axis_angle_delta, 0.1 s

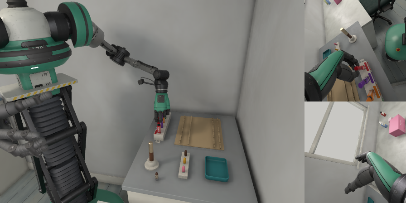R 536 -148 435, 59 79 17, 79 -53 -31, 96, tips 15 -12 123, 21 106 124, 4 106 125, -13 107 122, -28 104 102. L 334 402 114, -18 21 -96, -62 73 28, 7, tips 13 -36 123, 24 -61 126, 6 -55 124, -10 -42 57, -22 -41 52. Base. Camera 931 -231 610, -65 64 -42, 71 70 -4

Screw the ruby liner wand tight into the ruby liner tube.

right position: 0.0 0.0 0.0
left position: 0.0 0.0 0.1; rotation: 0.63 0.51 -0.58 0.1; gripper: 0.0; thumb: 0.1 0.0 0.0; index: -0.1 0.0 0.0; middle: 0.0 -0.1 0.0; ring: 0.0 0.0 0.0; little: 0.0 0.1 0.1
base: 0.0 0.0 0.0
